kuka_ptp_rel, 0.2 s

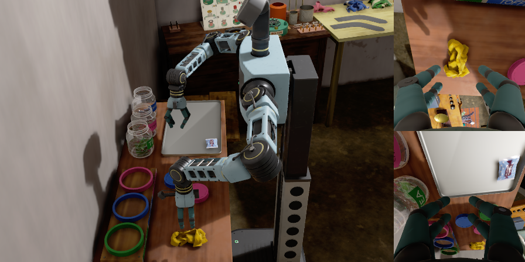R joints 57 57 -77 119 -109 74 68, 399 -154 145, 4 21 -98, -99 13 -2, 32, tips 19 -24 131, 19 25 131, -19 24 131, -19 -24 131. L joints 56 91 -85 121 -106 65 -52, 334 383 116, 0 0 -100, 6 -100 0, 66, tips 19 41 131, 19 -41 131, -19 -41 131, -19 41 131. Torso joints 876. Base. Camera 204 1458 1272, 6 -81 -59, -100 -3 -6

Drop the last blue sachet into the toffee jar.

R: PTP_REL {A1 -2.91, A2 1.75, A3 -3.14, A4 6.41, A5 -6.44, A6 1.63, A7 4.27}
L: PTP_REL {A1 0.01, A2 -0.05, A3 0.01, A4 -0.05, A5 0.01, A6 0.02, A7 -0.01}
L: GRIP(66.8)
